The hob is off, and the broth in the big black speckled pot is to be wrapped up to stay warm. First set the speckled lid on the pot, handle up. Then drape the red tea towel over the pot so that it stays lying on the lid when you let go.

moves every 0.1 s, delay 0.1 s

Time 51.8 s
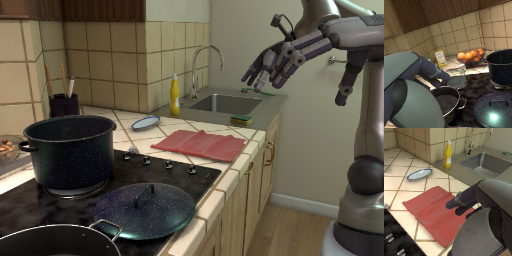C518 R546542477450587498494499600106t516488636i528615637m505616638r482616634 L550525379464586535593536509106t517512636i528385637m506384638r482384634

hold
R492502498502498500500t500506501i499494501m500494500r501494500
R481505496505495500500t500511501i499489501m500488500r501488500
R468509493508491500500t500511501i499487500m500488500r501488500
R459511492510489500500t500511500i499489500m500488500r501489500
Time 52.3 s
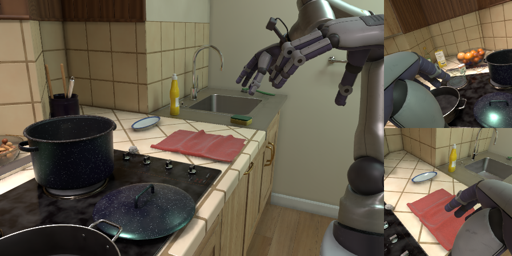C518 R540543475450587499489494599095t517496637i528607639m506608638r483608634 L550525379464586535593536509106t517512636i528385637m506384638r482384634

R452513491512488500500t500505501i500499500m500499500r500495500
R451513490512487501500t500518501i500492501m500495500r500496500
R450514490512486501500t500500499i500501500m500500499
R451514490512486500500t500511500i500493500m500495500
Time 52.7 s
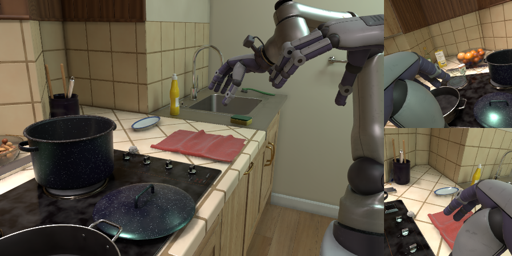C518 R520549472450587505471478593074t516509638i527598639m506601638r484600634 L550525378464586535593536509106t517512636i528385637m505384638r482384634

R450513490513487500500t500493499i500502499m500499500
R451513490513487501500i500500499
R450514490512486501500
R451513490512486501500
